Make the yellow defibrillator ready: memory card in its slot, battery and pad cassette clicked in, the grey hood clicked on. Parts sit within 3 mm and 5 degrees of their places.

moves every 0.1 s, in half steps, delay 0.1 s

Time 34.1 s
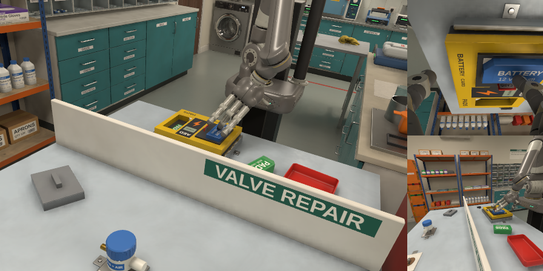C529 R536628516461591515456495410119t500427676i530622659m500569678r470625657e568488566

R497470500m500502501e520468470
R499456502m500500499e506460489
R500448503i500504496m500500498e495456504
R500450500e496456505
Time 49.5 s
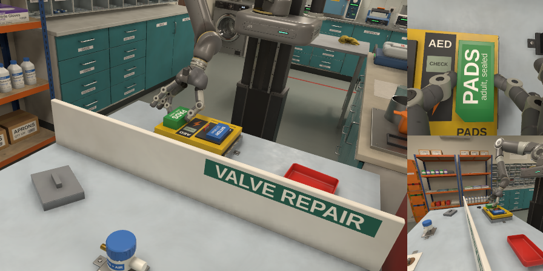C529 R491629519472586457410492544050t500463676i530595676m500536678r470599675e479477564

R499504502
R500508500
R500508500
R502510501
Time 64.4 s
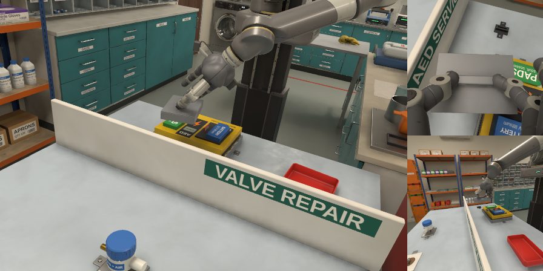C529 R498598479437577513521501598050t500463676i530595676m500536678r470605672e627509505

R584546571501524498500
R578550566501522498500
R570554557501518498500
R552556544503514500500
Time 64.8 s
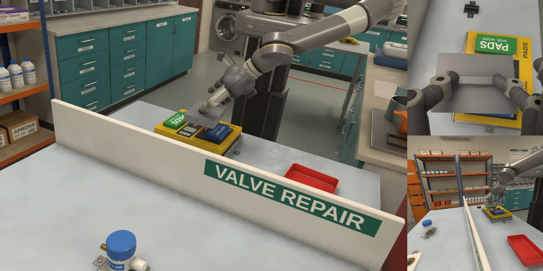C529 R517608495440577523537501593050t500463676i530595676m500536678r470605672e641517518

R534556528501510498500
R516550515
R504538505501502498500
R500522500
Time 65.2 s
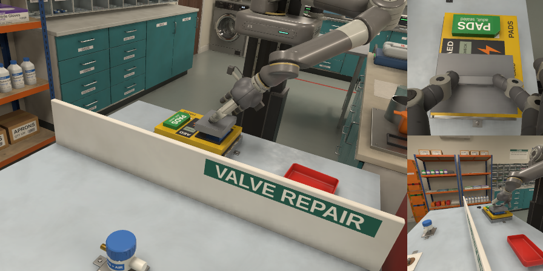C529 R525619502442577528544501590050t500463676i530595676m500536678r470605672e645525523

hold
hold
hold
hold
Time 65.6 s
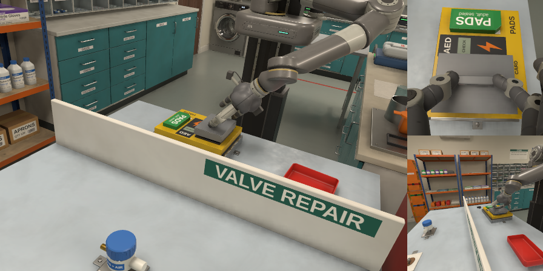C529 R525623502443577528544500590050t500463676i530595676m500536678r470605672e644527523

R498502499
R498506499
R498510499499500502500
R500510500
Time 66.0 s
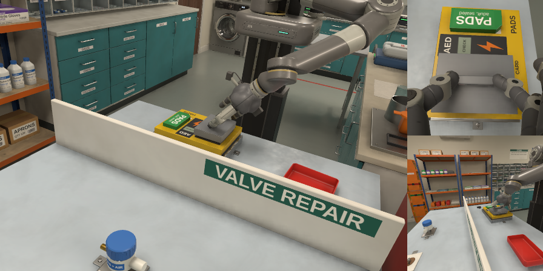C529 R525623502443577528544500590050t500463676i530595676m500536678r470605672e644527522

R502510501
R500510500
R500512500
R500514500
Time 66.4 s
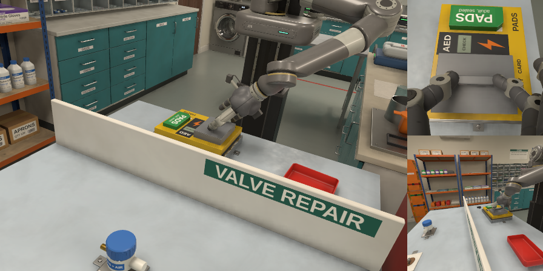C529 R525626502442577528544501590050t500463676i530595676m500536678r470605672e644529523

R500518500
R500524500
hold
R499520502
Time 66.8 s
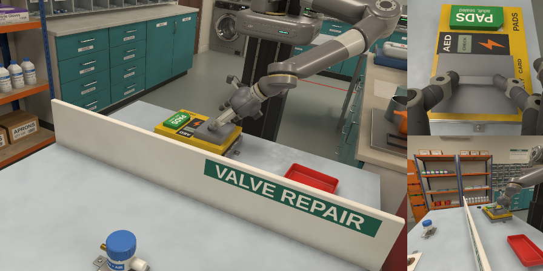C529 R525626502441576528544501590050t500463675i530595676m500536677r470605672e644530523

R499508502
R499498502
R499494502
hold
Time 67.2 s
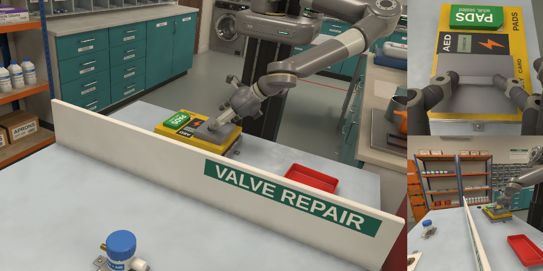C529 R525626502442577528544501590050t500463676i530595676m500536678r470605672e644530523

hold
R500498500t500515496m500477494r500502499
Rt500505499m500492499r500501499
Rt500499500m500501500r500501500
R499496502t500498500m500502500r500499500
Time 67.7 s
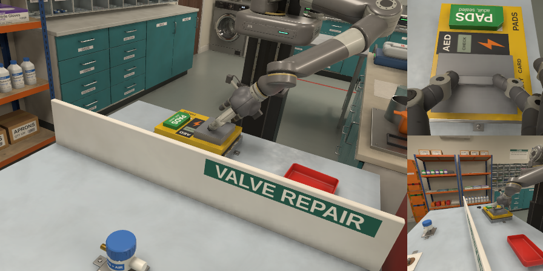C529 R525626502442577528544501590050t500463676i530595676m500537678r470606672e644529523

R499482502t500497500m500503500
R500462503t500496500m500503500
R507442508t500487500i500515492m500511500r500507496
R509430514t500482500i500517491m500516500r500517489
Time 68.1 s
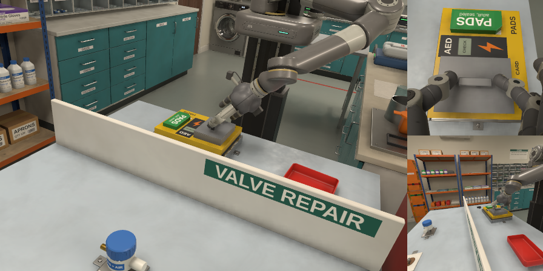C529 R525621502442577528544501590056t500460676i530595676m500539678r470600675e644526523

R512426524i500517490r500516489
R514426531i500516489r500518487
R518432533i500513490
R517438530i500511491
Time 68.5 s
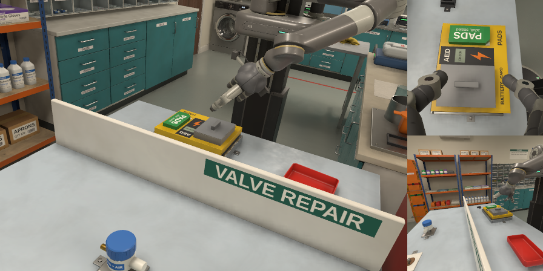C529 R527608506442577527544501590085t500445676i530611667m500553678r470611668e649514529

R514448525r500509492
R508462519i500504496r500505496
R504480511r500505496
Ri500505496
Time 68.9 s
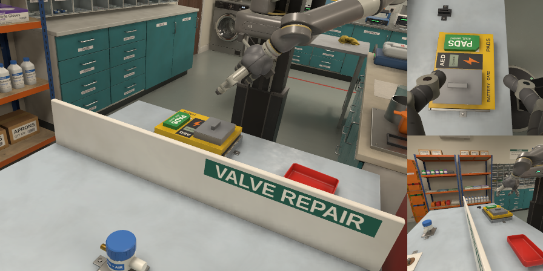C529 R530594512442577527544501590089t500442676i530621660m500555678r470622660e652506536

Ri500503497
Ri500504496
Ri500501499r500502498
hold
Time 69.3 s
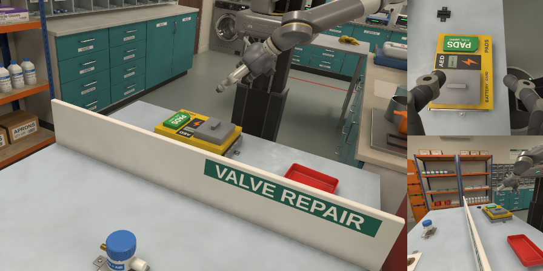C529 R531593513442577528544501590089t500442676i530624658m500555678r470623659e652505537

hold
hold
Rr500503497
R500500500
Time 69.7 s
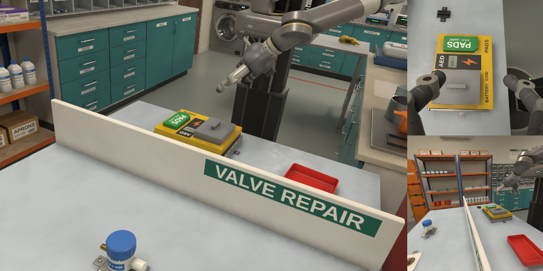C529 R531593513442577528544501590089t500442676i530625657m500555678r470623659e652505537

hold
hold
hold
hold
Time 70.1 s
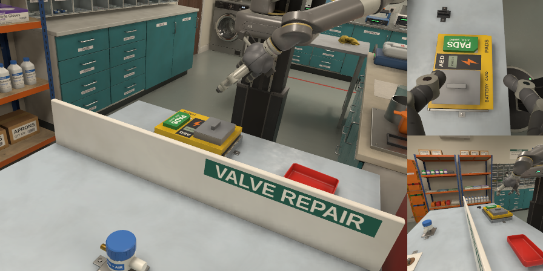C529 R531593513442577528544501590089t500442676i530625657m500555678r470622659e652505537

done
